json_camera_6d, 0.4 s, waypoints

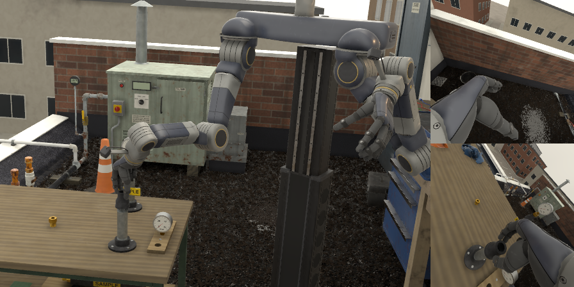R -288 151 1617, -5 95 30, -53 -28 80, 38, tips 15 20 124, 23 73 125, 6 73 125, -10 41 64, -22 40 57. L 316 -14 1222, -78 62 10, -26 -47 84, 96, tips 15 12 123, 21 -106 124, 4 -106 125, -13 -107 122, -28 -104 102. Base. Camera 803, 5 -96 -28
{"right": {"position": [-0.288, 0.151, 1.617], "rotation": [-0.847, 0.121, -0.518, -0.530, -0.275, 0.802], "gripper": 0.038, "thumb": [0.015, 0.020, 0.124], "index": [0.023, 0.073, 0.125], "middle": [0.006, 0.073, 0.125], "ring": [-0.010, 0.041, 0.064], "little": [-0.022, 0.040, 0.057]}, "left": {"position": [0.316, -0.014, 1.222], "rotation": [-0.565, -0.633, -0.529, -0.263, -0.470, 0.843], "gripper": 0.096, "thumb": [0.015, 0.012, 0.123], "index": [0.021, -0.106, 0.124], "middle": [0.004, -0.106, 0.125], "ring": [-0.013, -0.107, 0.122], "little": [-0.028, -0.104, 0.102]}, "base": [0.000, 0.000, 0.000]}

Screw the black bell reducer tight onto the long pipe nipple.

{"right": {"position": [-0.287, 0.151, 1.616], "rotation": [-0.185, 0.285, -0.941, -0.981, -0.112, 0.159], "gripper": 0.038, "thumb": [0.015, 0.021, 0.124], "index": [0.023, 0.074, 0.125], "middle": [0.006, 0.073, 0.125], "ring": [-0.010, 0.041, 0.066], "little": [-0.022, 0.040, 0.058]}, "left": {"position": [0.315, -0.014, 1.222], "rotation": [-0.566, -0.632, -0.529, -0.263, -0.470, 0.843], "gripper": 0.096, "thumb": [0.015, 0.012, 0.123], "index": [0.021, -0.106, 0.124], "middle": [0.004, -0.106, 0.125], "ring": [-0.013, -0.107, 0.122], "little": [-0.028, -0.104, 0.102]}, "base": [0.000, 0.000, 0.000]}
